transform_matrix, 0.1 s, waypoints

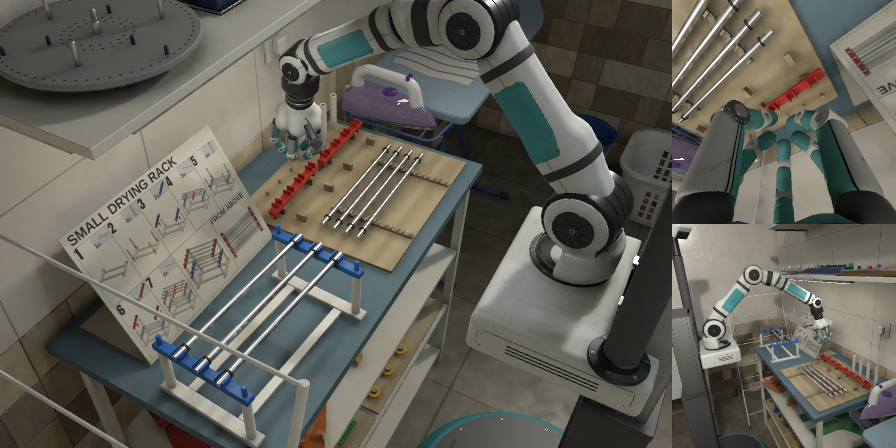R 701 -102 1042, 17 -13 -98, 98 1 17, 25, tips 0 -26 145, 17 -6 144, 10 14 144, -10 14 144, -17 -5 144. Base. Camera -2 918 1921, 38 -64 -67, -86 -51 0
matrix: 0.010 0.985 0.173 0.701 0.992 0.012 -0.127 -0.102 -0.127 0.173 -0.977 1.042; gripper: 0.025; thumb: 0.000 -0.026 0.145; index: 0.017 -0.006 0.144; middle: 0.010 0.014 0.144; ring: -0.010 0.014 0.144; little: -0.017 -0.005 0.144
base: 0.000 0.000 0.000

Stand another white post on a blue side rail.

matrix: 0.001 0.988 0.155 0.720 0.994 0.016 -0.112 -0.134 -0.113 0.155 -0.981 1.042; gripper: 0.024; thumb: 0.000 -0.022 0.144; index: 0.014 -0.005 0.142; middle: 0.008 0.011 0.142; ring: -0.008 0.012 0.142; little: -0.014 -0.005 0.142
base: 0.000 0.000 -0.001
